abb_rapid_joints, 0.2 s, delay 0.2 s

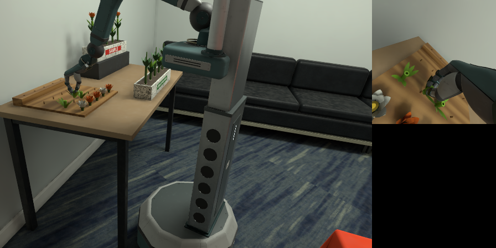R joints -15 61 99 -17 0, 620 171 837, 0 0 -100, 96 27 0, 4, tips 16 37 124, 24 54 125, 6 59 126. Torso joints 752. Base. Camera -341 1052 1281, 34 -84 -43, -90 -42 11
MoveAbsJ [-15.5,61.3,98.9,-17.3,0.1], vmax, fine, tool0;
g_MoveTo 4.4;
Set_thumb [15.9,36.9,124.3];
Set_index [23.8,54.2,125.2];
Set_middle [6.4,58.6,126.0];
Set_torso [752.2];
Set_base [0.0,0.0,0.0];

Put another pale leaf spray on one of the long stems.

MoveAbsJ [-10.6,47.2,114.2,-18.7,0.2], vmax, fine, tool0;
g_MoveTo 0.0;
Set_thumb [15.7,43.7,122.3];
Set_index [23.2,52.2,124.5];
Set_middle [6.2,53.2,123.8];
Set_base [-0.1,0.0,0.0];
